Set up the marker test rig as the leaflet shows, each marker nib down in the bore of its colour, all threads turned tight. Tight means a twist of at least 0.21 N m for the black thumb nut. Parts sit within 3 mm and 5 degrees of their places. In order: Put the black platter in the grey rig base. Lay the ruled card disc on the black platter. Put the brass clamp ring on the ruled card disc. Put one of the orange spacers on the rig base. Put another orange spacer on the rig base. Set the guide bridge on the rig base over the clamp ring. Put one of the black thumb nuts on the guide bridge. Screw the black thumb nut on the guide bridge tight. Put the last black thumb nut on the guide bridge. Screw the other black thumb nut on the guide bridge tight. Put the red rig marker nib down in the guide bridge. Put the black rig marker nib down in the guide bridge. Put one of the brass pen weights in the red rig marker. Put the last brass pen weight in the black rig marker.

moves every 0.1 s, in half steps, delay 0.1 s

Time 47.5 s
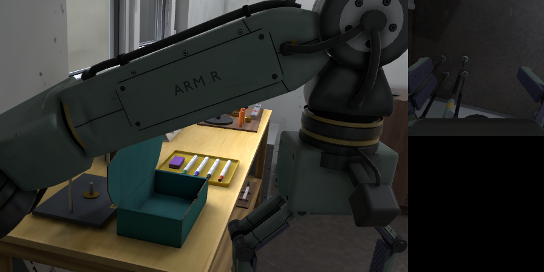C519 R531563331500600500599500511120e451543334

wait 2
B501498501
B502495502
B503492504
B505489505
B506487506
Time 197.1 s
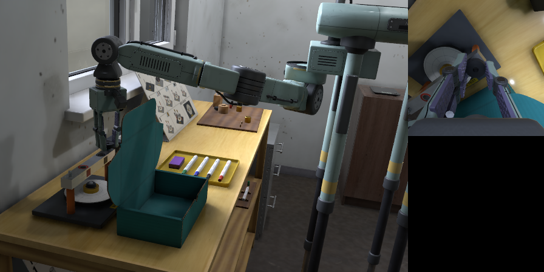C519 R442597514500600500584500554028e531552517

R498500501502612499500
R498500501500614500500
R498500501500612500500e498504501
R498500501500612500500
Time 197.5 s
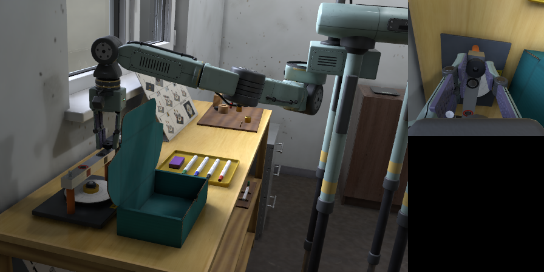C519 R442597513500600500598500479028e531553517

R498500501500612500500
R498500501500610500500e498502501
R498500501500606500500
R498500501500570500500
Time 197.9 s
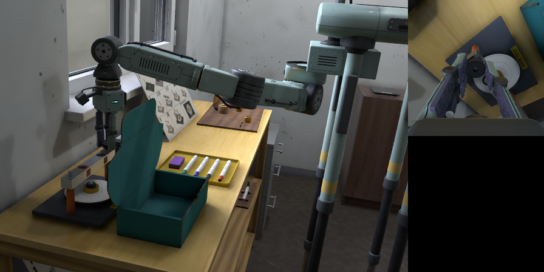C519 R442597513500600500554500416028e530554517

hold
hold
hold
R499500502500502500510
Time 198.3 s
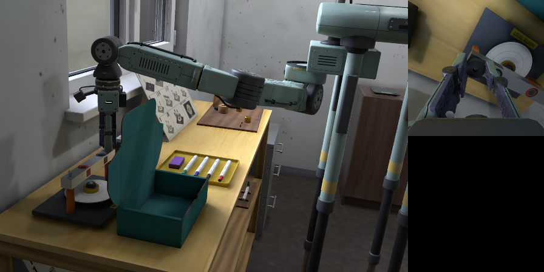C519 R442597513500600500526500403028e530555517

R499500502500504500509
R499500502500494500500
R500500500500474500500
R501500498500440500500e502496499
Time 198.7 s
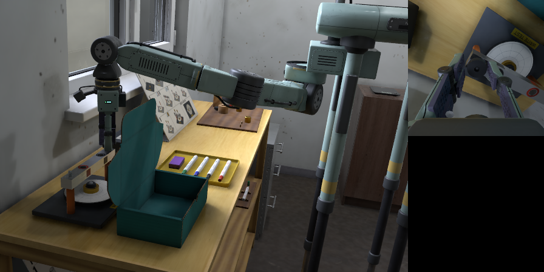C519 R442597514500600500528500404037e530555517

R501500498500410500500
R500498500500394500500e502490501
R500500500500388500500
R500500500500388500500
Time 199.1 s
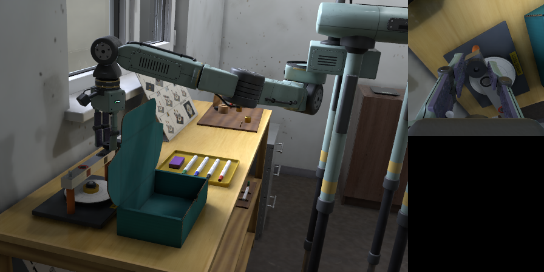C519 R442597514500600500573500432037e530554517

R500502500500388500500e502498499
R500500500500388500500
R500500500500388500500e502490501
R500500500500390500500
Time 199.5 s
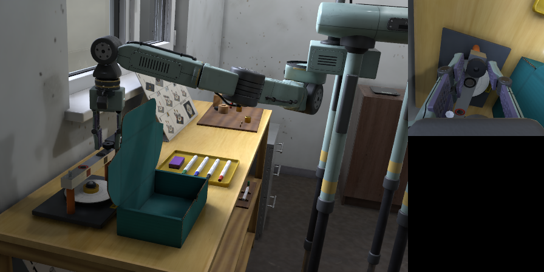C519 R442597514500600500599500514037e530553517

R500500500500390500500
R500498500500386500500e502496499
R500500500500388500500
R500500500500390500500e504490501
